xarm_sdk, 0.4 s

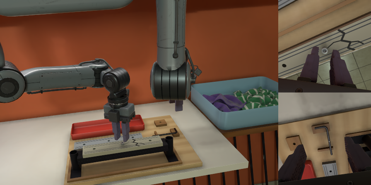R 324 -340 163, 0 0 -100, -100 0 0, 72. L 195 -103 126, 1 0 -100, -57 -82 0, 24. Base. Camera -605 -45 590, 92 -15 -36, -18 -98 -6
right.set_servo_cartesian([324.3, -340.5, 163.2, -179.8, 0.1, -90.2])
right.set_gripper_position(651)
left.set_servo_cartesian([194.6, -102.5, 126.3, -179.9, -0.5, -35.0])
left.set_gripper_position(213)
base.move(0.0, 0.0, 0.0)

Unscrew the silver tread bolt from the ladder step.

right.set_servo_cartesian([324.4, -340.8, 163.3, -179.8, 0.1, -90.2])
left.set_servo_cartesian([196.0, -102.9, 108.4, -180.2, -0.6, -65.8])
